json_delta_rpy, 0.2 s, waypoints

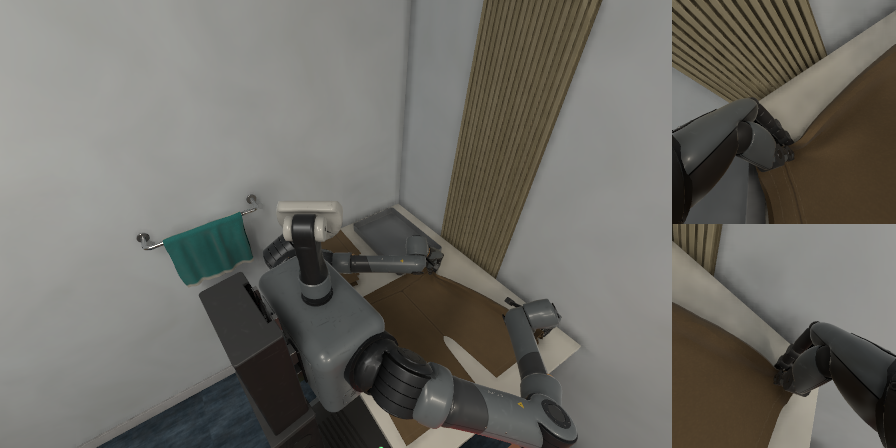R 689 -264 40, -1 -1 -100, 100 -2 -1, 0, tips 17 36 124, 24 51 125, 6 51 125, -13 48 121. L 631 122 34, 0 -1 -100, -100 -8 0, 0, tips 17 -36 124, 24 -52 125, 6 -50 124, -13 -48 121. Base. Camera -132 -390 1034, 41 65 -64, 81 -59 -8

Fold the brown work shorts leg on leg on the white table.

{"right": {"position": {"x": -11.7, "y": 2.5, "z": 15.8}, "rotation": {"roll": 0.0, "pitch": 0.2, "yaw": 0.0}, "thumb": {"thumb_x": 5.0, "thumb_y": 38.0, "thumb_z": -19.0}, "index": {"index_x": -1.9, "index_y": -24.1, "index_z": -11.7}, "middle": {"middle_x": 0.0, "middle_y": -13.0, "middle_z": -7.1}, "ring": {"ring_x": 0.5, "ring_y": -0.1, "ring_z": 0.0}}, "left": {"position": {"x": -5.8, "y": 0.7, "z": 10.8}, "rotation": {"roll": 0.0, "pitch": 0.0, "yaw": -0.5}, "thumb": {"thumb_x": 5.9, "thumb_y": -37.3, "thumb_z": -19.3}, "index": {"index_x": -2.0, "index_y": 24.1, "index_z": -12.0}, "middle": {"middle_x": 0.0, "middle_y": 10.4, "middle_z": -6.1}, "ring": {"ring_x": -0.3, "ring_y": 0.3, "ring_z": -0.2}}, "base": {"forward": 0.1, "left": 0.0, "turn_left": 0.0}}
